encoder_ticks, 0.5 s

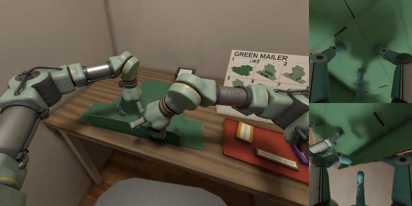R joints 90 18 -82 117 -123 78 72, 425 101 873, 16 54 -83, -97 -5 -22, 44, tips 0 -29 133, 29 13 134, -25 14 133. L joints 94 32 -92 84 -122 110 6, 563 181 818, 0 0 -100, 98 -17 0, 82, tips 0 49 147, 42 -24 147, -43 -25 147. Torso joints 202. Base. Head 8 38. Camera 108 12 1250, 77 11 -62, 14 -99 0
3075,2258,1114,3375,645,2934,2865,44,0,-29,133,29,13,134,-25,14,133,3120,2407,1003,3000,658,3303,2120,82,0,49,147,42,-24,147,-43,-25,147,202,0,0,2048,2143,2486

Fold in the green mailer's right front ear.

3022,2417,1134,3585,630,2870,2810,49,0,-32,133,29,16,133,-28,16,133,3100,2414,1002,3014,649,3285,2134,83,0,49,147,40,-26,148,-41,-31,148,201,0,0,2048,2144,2486
